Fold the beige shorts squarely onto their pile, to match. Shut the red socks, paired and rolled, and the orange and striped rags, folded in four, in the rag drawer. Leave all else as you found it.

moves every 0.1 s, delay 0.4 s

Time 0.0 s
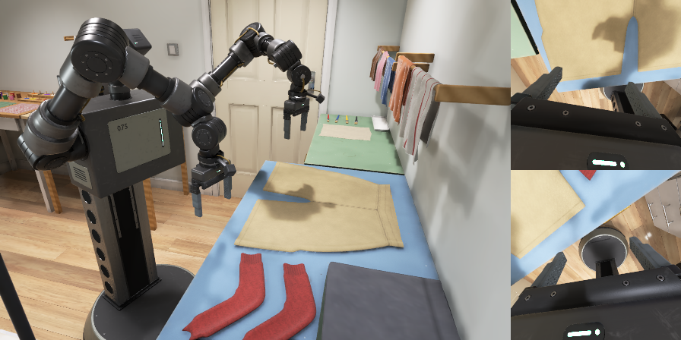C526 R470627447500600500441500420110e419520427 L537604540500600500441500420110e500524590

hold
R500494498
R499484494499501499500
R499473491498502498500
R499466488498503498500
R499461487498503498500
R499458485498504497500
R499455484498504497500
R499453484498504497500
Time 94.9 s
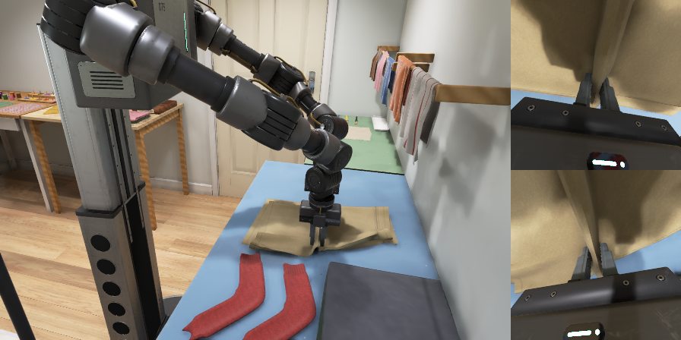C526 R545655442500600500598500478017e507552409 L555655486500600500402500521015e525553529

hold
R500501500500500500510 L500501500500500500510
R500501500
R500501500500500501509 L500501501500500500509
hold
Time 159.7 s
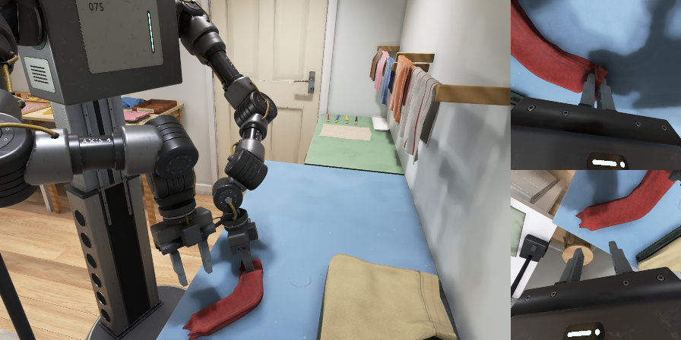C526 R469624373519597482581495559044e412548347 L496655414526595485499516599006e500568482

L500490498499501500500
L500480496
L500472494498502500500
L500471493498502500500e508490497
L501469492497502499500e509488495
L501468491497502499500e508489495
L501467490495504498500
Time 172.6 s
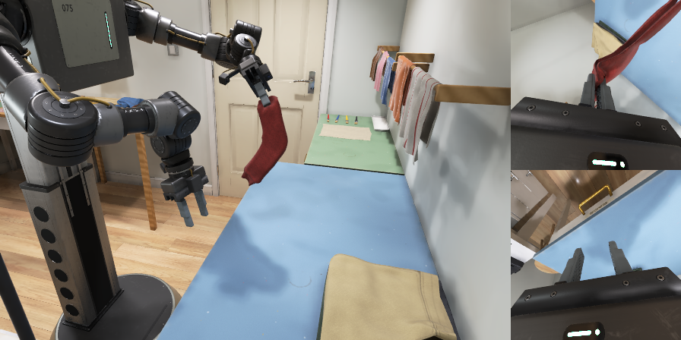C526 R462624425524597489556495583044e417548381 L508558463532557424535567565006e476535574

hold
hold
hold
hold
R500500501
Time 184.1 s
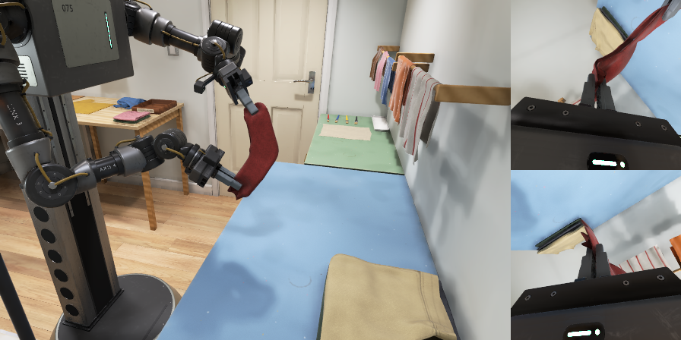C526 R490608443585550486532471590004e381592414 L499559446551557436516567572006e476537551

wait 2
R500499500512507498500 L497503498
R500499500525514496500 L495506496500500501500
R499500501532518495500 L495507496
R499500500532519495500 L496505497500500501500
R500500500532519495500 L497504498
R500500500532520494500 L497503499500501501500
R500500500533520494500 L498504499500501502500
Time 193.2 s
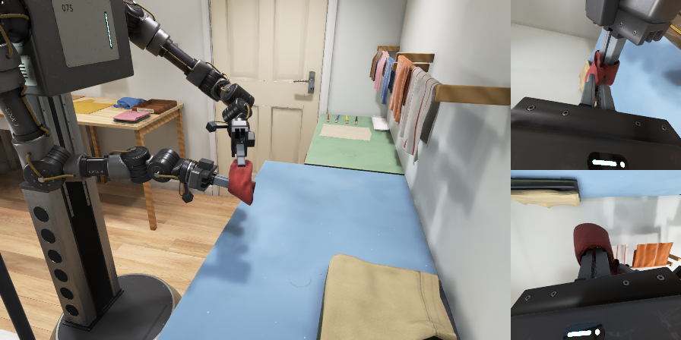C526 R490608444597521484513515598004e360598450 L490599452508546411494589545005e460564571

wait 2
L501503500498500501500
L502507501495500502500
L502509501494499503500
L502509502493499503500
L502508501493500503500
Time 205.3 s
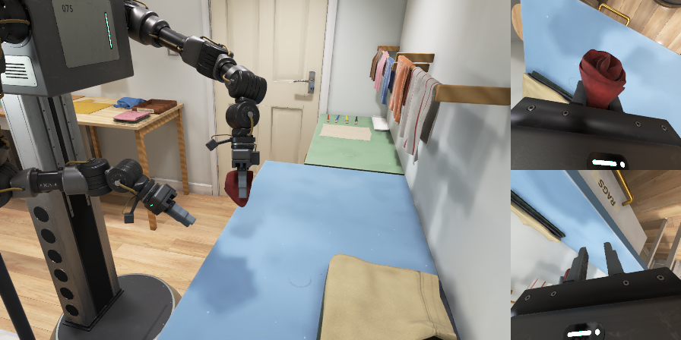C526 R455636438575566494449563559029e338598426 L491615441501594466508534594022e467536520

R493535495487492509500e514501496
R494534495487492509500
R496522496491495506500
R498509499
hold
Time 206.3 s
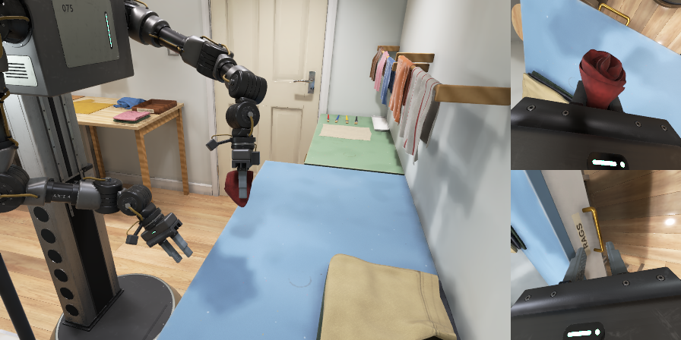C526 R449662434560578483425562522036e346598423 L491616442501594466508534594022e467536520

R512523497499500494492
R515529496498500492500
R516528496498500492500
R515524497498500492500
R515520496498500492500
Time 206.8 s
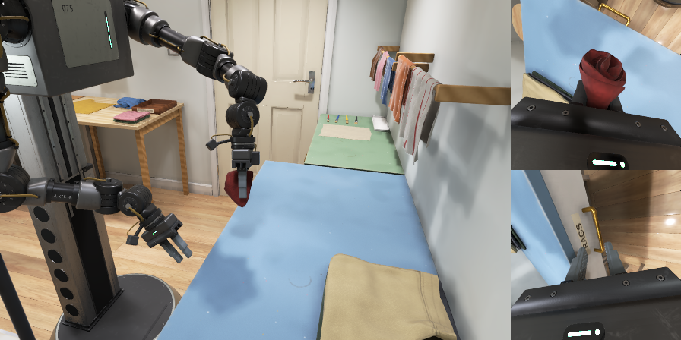C526 R450665434561577482426563521027e348599424 L491615441501594466508534594022e467536520

R513517497498500495500
R513514496499500498497
R512512497
R511509496
R507505498
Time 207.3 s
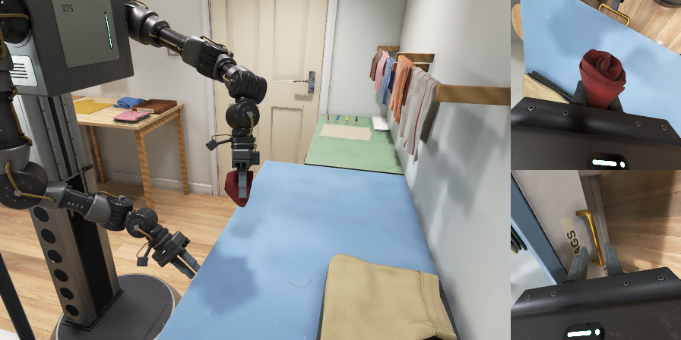C526 R457677432570568480434573519028e356599429 L491616441501594466508534594022e467536520

hold
hold
R499500500500500500489
hold
hold
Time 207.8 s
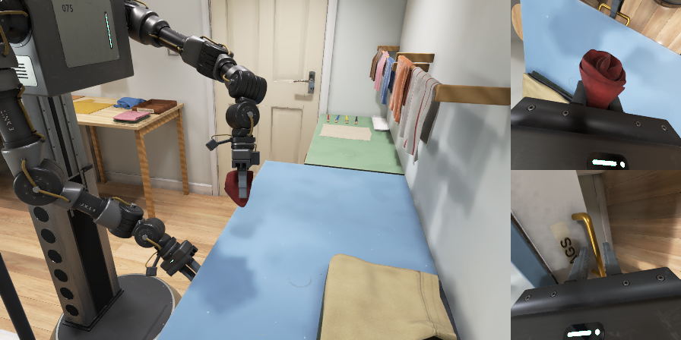C526 R463682431571567479436574519025e364598431 L491616441501594466508534594022e467536520

hold
R500500500500500500493
hold
hold
hold
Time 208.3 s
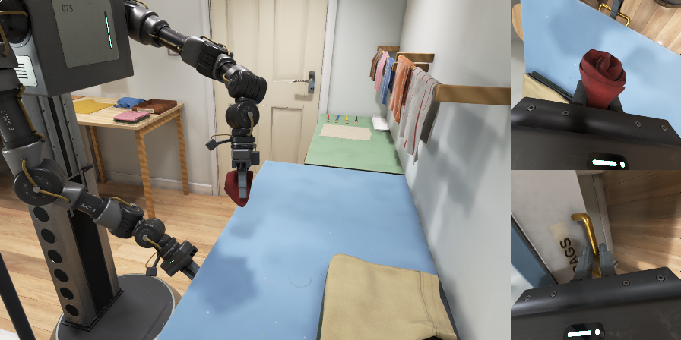C526 R463682431571567479436574519014e364598431 L491615441501594466508534594022e467536520

R501499500501500500495
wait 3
R495499502500501499500e495501497
R488499504e489501497
R480499506
R475499508
R471499509
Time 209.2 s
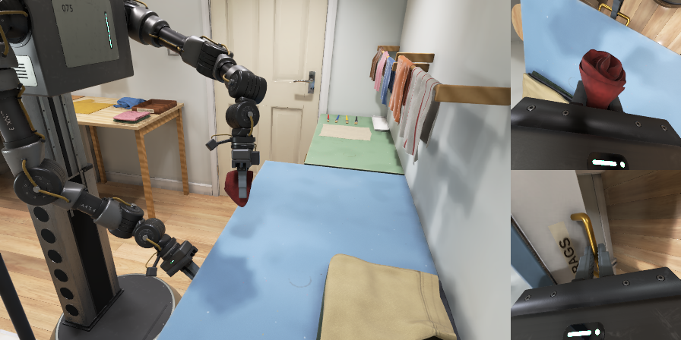C526 R463683431571567480435574518010e364598431 L491615442501594466508534594022e467536520

R470499509
R469500509
R468500510
R467500511
R466500511
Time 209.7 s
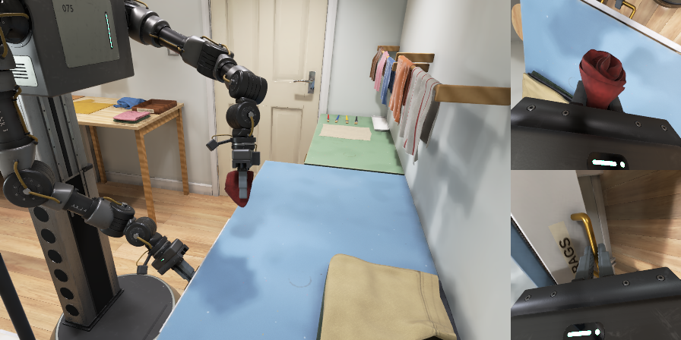C526 R454683433571567479436574518010e357599430 L491616441501594466508534594022e467536520

R466500511e474498500
R466500511e475497500
R468500511
R470500510
R471500510
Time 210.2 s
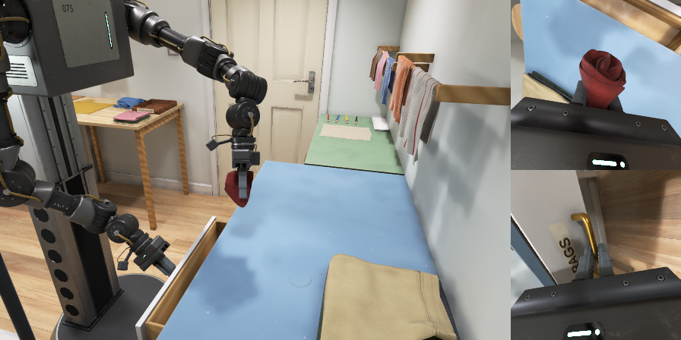C526 R440682437572567479436575518010e343599431 L491616441501594466508534594022e467536520

R473500510
R477500509
R481500508
R488500506
hold
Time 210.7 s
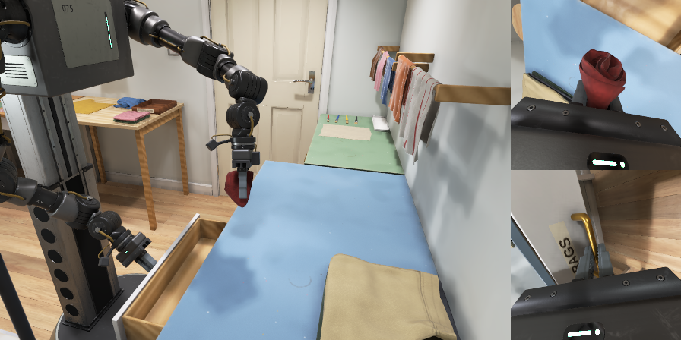C526 R424682441572566479436575517010e331597432 L491616441501594466508534594022e467536520

hold
R498500503
hold
R494500504
R487500506
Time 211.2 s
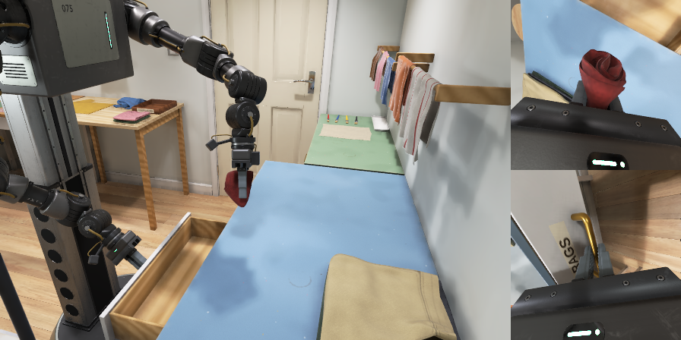C526 R418682443572566479436575517010e327596433 L491616441501594466508534594022e467536520

R481500508
R479500508
R483500507
hold
R496500504
hold
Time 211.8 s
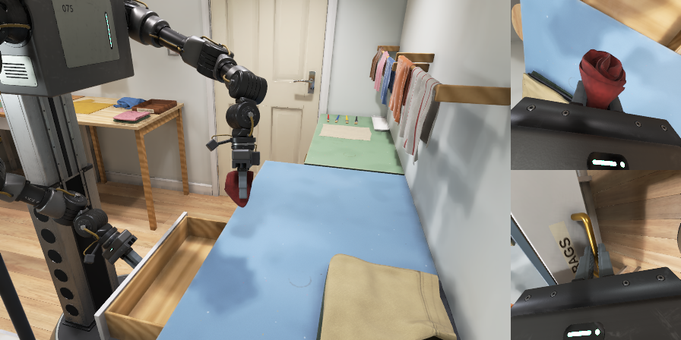C526 R413682445572566479436575517010e324595434 L491616441501594466508534594022e467536520

hold
R491500505
R484500507e492497499
R479500508e489496500
R481500508
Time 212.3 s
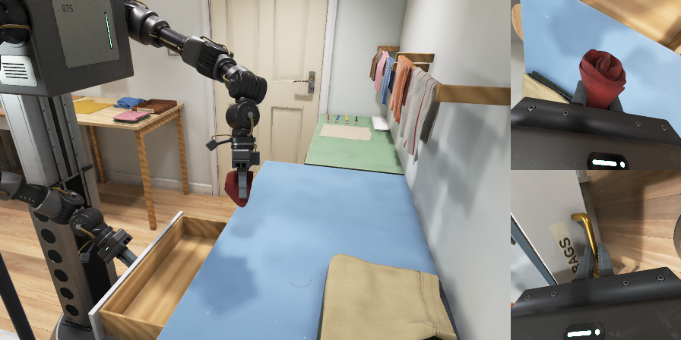C526 R411682445572566479436575517010e322595434 L491616441501594466508534594022e467536520

R487500506
R493500505
hold
hold
hold
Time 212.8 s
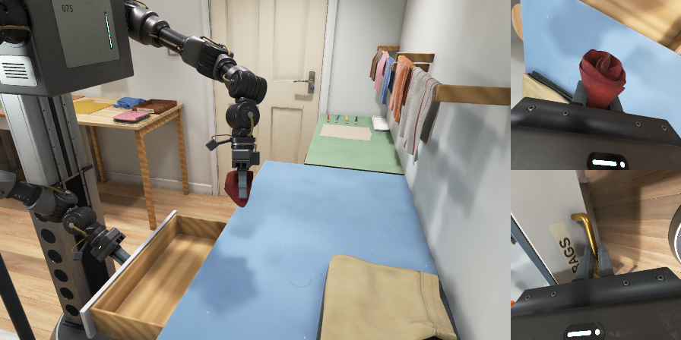C526 R404682447572566479436575517010e318593435 L491615441501594466508534594022e467536520

R499500502501500501510
R500501501501500501514
hold
hold
hold
R499499500
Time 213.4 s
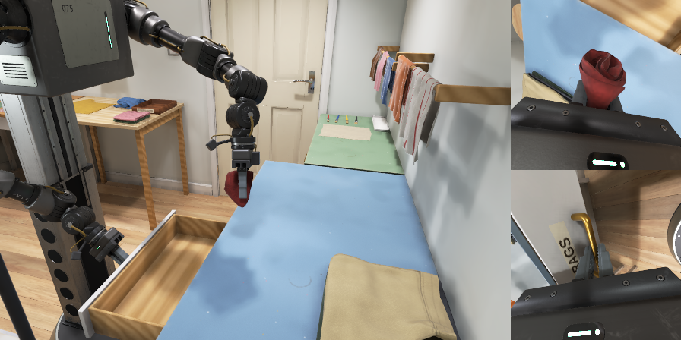C526 R403682447572566479436575517010e318593435 L491616441501594466508534594022e467536520

R490494502
R481488505
R480483506500500500503
R485480503
R492477499496497499500
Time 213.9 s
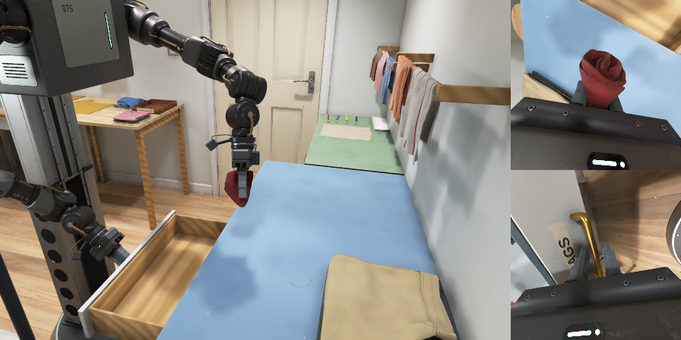C526 R402682447571567479436574518024e317593434 L491616441501594466508534594022e467536520

R497474494491493499500
R500470487488492499500
R501466482488491499500e489492475
R501463478488491499500e489490470
R501462475488491499500e489489468
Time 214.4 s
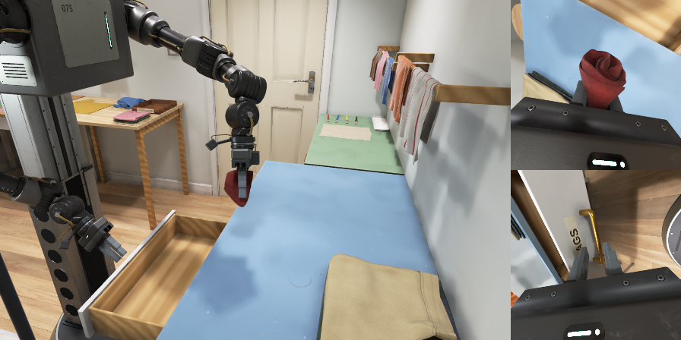C526 R396671448572566479435575511027e308589431 L491615442501594466508534594022e467536520

R501462473488492499500
R502462472488492499500
R504464474488492498500
R505466476488491498500
R506469478486491499500
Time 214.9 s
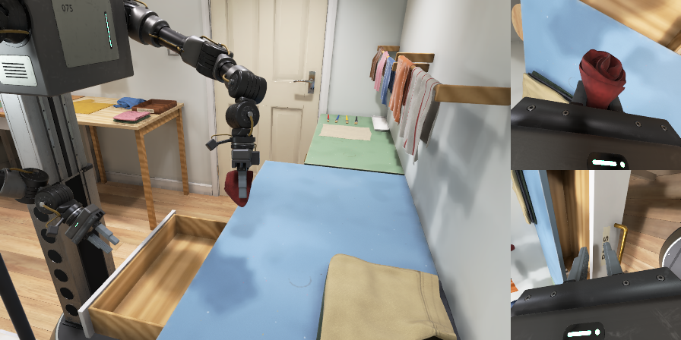C526 R396655439576561477436576488027e303585420 L491615441501594466508534594022e467536520

R508472479484492500500 L498500500
R511474480483493500500 L489501501498501501500
R513474479483492500500 L479502501495502501500
R515474478483492499500 L473503501494502501500
R517475478483492499500e509496479 L472504500494502501500
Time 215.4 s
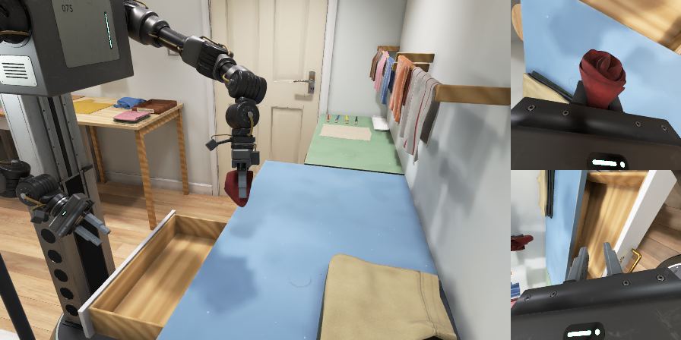C526 R398638426580555476440571463027e299578407 L491615441501594466508534594022e467536520

R519476477483492500500 L472505499494502502500
R520477477483492500500 L473505497494502502500
R521478477483493500500 L473506497494502502500
R522478479483493500500 L473506497494502502500
R523477481483492500500 L474506496494502502500
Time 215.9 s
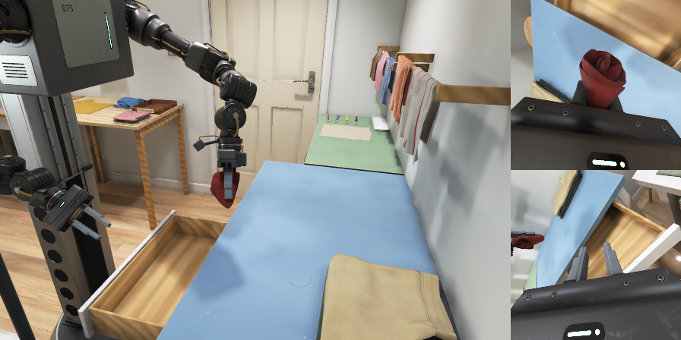C526 R406625415584546473449555434027e302576396 L479617442499591458510542590022e468544530

R524478482484492500500 L474506495494502501500
R525478483484492500500 L473508494494503501500
R525479484483492500500 L472509493493503501500
R525479487483492500500 L473509492493502502500
R525479490483492500500 L472509491494502502500
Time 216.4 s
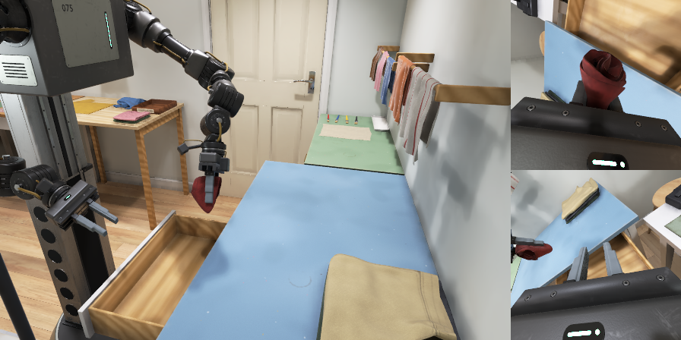C526 R418614404588538472459532415027e308575388 L466620440495586449512551585022e465552536

R525479492483494499500 L472510489494502502500
R524479493482496499500e518508498 L472512488494502501500
R524479492481498498500e519510501 L473513488494502501500
R525478493481498498500 L475512488494502501500
R526479493481498498500 L477512488493502502500
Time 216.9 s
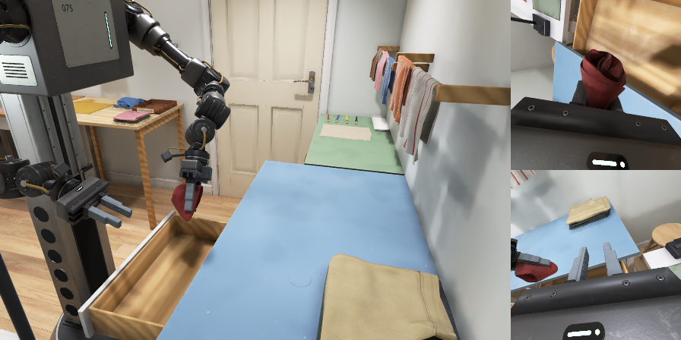C526 R429604399591531474470508405027e315574381 L453624436491581442513559579022e461560538

R526480493481497499500 L480513488493502502500
R526480493481497499500 L483514489495502501500
R526480494481497499500 L484514490496502501500
R526480494481498498500 L485514490496501501500
R526480495481498498500 L486514491496501501500
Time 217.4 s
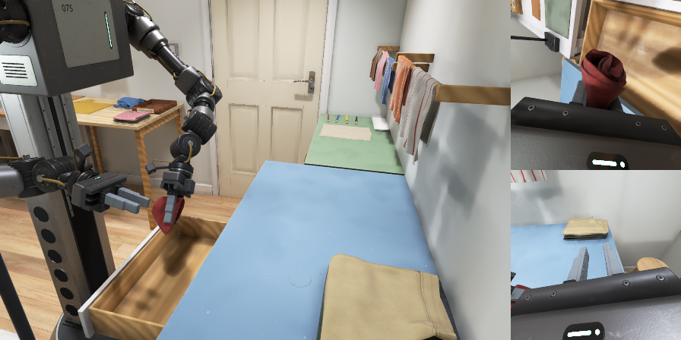C526 R443593395594518469474475407027e326579381 L440631429486573433515569571022e453569537

R527481496481497498500 L488515491496501500500
R528480496481497499500 L489516491496501500500
R528481496481497499500 L490517491496501501500
R527483497482498499500 L492516492496501501500
R517489499489499499500 L495509494
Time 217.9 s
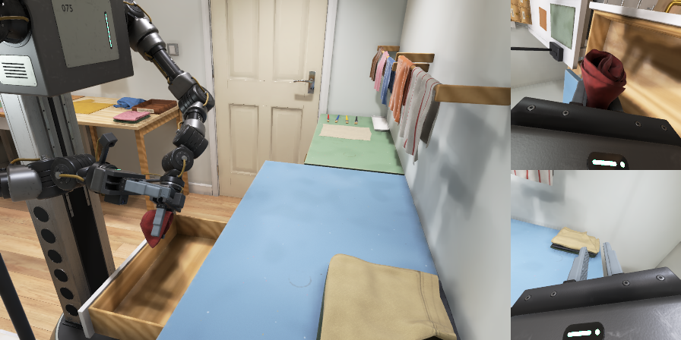C526 R456583392595505470477447419027e337581380 L433638424483568429515573566022e446574534

R507495500495499499500 L498504498
hold
hold
hold
hold
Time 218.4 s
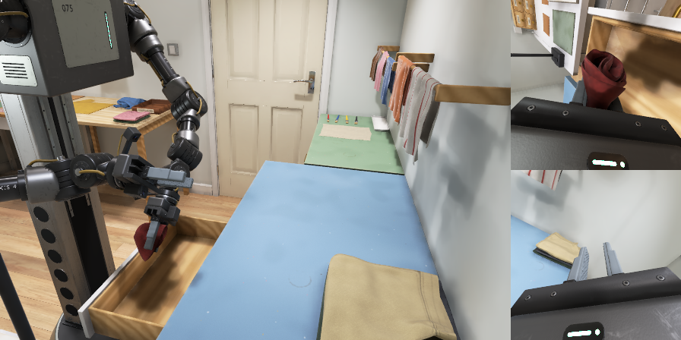C526 R466577390596497472478430432027e345581379 L430644420482564426516577562022e441577531

R500503500e501502498 L501503500e502502500
R500509500e501508498 L501509501e502508500
R500517500e501516499 L500517500e500517500
R500524500e500522501 L500524500e498522499
R500528500e500524502 L499528500e497524498
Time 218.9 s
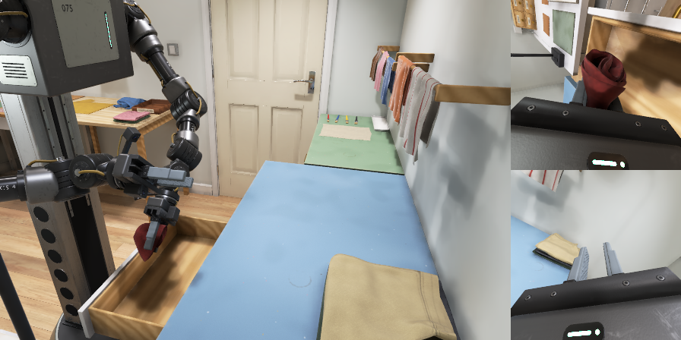C526 R466577390596496473478429433027e345581378 L430644420482564426516577562022e441577531

R500526500e500523501 L500525500e499523499
R500524501e500523501 L500523500e499523499
R500522501e500523500 L500522500e500522500
R500520500e500522500 L500521500e501522500
R500521500e500522499 L500521500e501522500
